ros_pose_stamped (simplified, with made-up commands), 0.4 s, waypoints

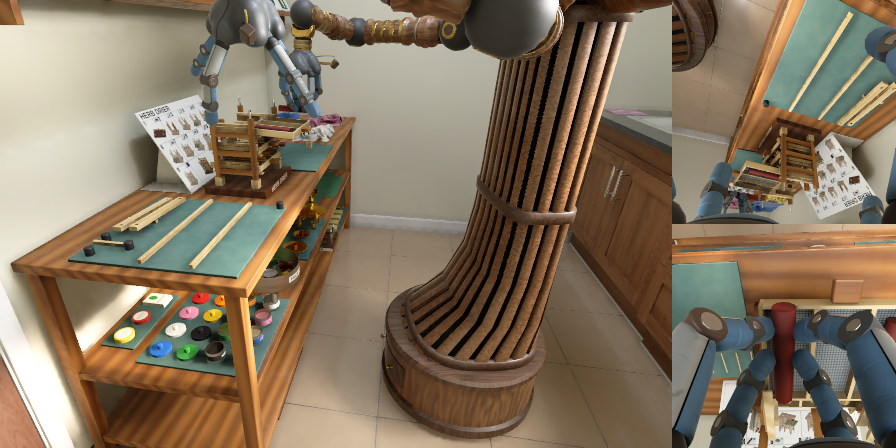R 609 -205 1070, 5 -2 -100, 85 52 3, 28, tips 0 -25 179, 23 1 178, 1 23 178, -24 -1 178. L 674 405 1187, 5 -25 -97, 56 81 -18, 180, tips 0 100 179, 146 0 157, 0 -99 179, -146 0 158. Base. Camera 536 1191 1302, -3 -90 -44, -100 3 0
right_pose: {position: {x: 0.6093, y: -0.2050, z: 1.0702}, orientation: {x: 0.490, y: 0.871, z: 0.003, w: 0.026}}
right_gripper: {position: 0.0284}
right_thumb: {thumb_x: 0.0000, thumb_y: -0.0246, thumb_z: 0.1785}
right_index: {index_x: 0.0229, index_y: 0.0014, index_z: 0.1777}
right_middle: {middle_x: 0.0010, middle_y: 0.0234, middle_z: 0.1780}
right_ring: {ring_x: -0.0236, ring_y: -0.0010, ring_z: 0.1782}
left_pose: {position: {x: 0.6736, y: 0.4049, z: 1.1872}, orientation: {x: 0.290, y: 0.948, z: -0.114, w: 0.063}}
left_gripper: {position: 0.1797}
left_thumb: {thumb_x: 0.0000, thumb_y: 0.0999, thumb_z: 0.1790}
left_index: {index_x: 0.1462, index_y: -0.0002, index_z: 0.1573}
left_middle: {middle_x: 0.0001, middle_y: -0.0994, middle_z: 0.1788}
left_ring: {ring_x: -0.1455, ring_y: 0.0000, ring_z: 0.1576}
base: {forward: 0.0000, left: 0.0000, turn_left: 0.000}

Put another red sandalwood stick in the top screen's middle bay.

right_pose: {position: {x: 0.6395, y: -0.1390, z: 1.0591}, orientation: {x: 0.490, y: 0.872, z: 0.006, w: 0.025}}
right_gripper: {position: 0.0132}
right_thumb: {thumb_x: 0.0000, thumb_y: -0.0148, thumb_z: 0.1742}
right_index: {index_x: 0.0149, index_y: -0.0065, index_z: 0.1737}
right_middle: {middle_x: -0.0059, middle_y: 0.0152, middle_z: 0.1739}
right_ring: {ring_x: -0.0137, ring_y: 0.0040, ring_z: 0.1735}
left_pose: {position: {x: 0.6735, y: 0.4060, z: 1.1872}, orientation: {x: 0.290, y: 0.948, z: -0.114, w: 0.063}}
left_gripper: {position: 0.1798}
left_index: {index_x: 0.1461, index_y: -0.0002, index_z: 0.1573}
left_middle: {middle_x: 0.0001, middle_y: -0.0997, middle_z: 0.1788}
base: {forward: 0.0001, left: 0.0001, turn_left: 0.000}
